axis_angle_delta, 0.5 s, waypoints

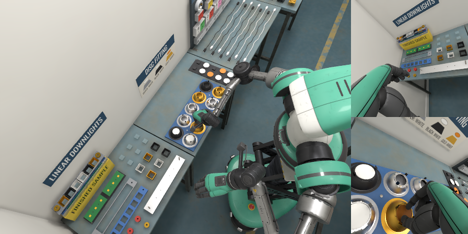R 455 -218 55, -1 0 -100, 51 -86 0, 5, tips 15 32 124, 16 61 125, 6 43 74, -10 40 66, -22 39 60. L 413 220 387, 0 0 -100, -100 0 0, 96, tips 15 12 123, 21 -106 124, 4 -106 125, -13 -107 122, -28 -104 102. Base. Camera 488 451 1318, 7 -49 -87, -100 -2 -7

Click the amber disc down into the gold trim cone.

right position: -0.1 0.1 -1.7; gripper: 0.2; thumb: 0.0 0.2 0.0; index: 0.0 -0.3 -0.1; middle: 0.0 0.0 -0.3; ring: 0.0 0.0 -0.3; little: 0.1 0.0 -0.2
left position: 0.0 0.0 0.0
base: 0.0 0.0 0.0
